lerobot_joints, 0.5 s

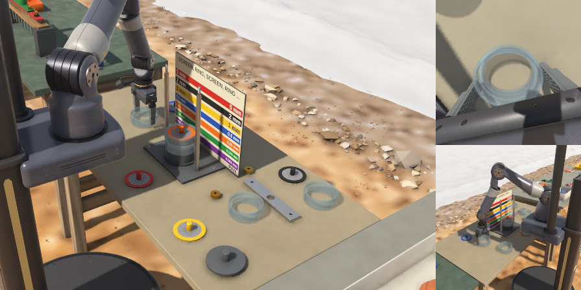R joints -39 67 84 0 28 38, 420 287 29, 1 0 -100, -1 100 0, 104. Torso joints 580. Base. Camera -381 -1228 975, 51 67 -53, 81 -58 5
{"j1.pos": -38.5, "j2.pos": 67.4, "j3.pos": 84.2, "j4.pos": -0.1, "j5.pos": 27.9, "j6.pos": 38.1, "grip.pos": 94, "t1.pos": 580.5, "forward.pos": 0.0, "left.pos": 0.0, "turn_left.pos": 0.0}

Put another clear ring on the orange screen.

{"j1.pos": -36.1, "j2.pos": 56.0, "j3.pos": 97.8, "j4.pos": 0.0, "j5.pos": 25.8, "j6.pos": 35.6, "grip.pos": 84, "t1.pos": 580.5, "forward.pos": -0.1, "left.pos": 0.0, "turn_left.pos": 0.0}
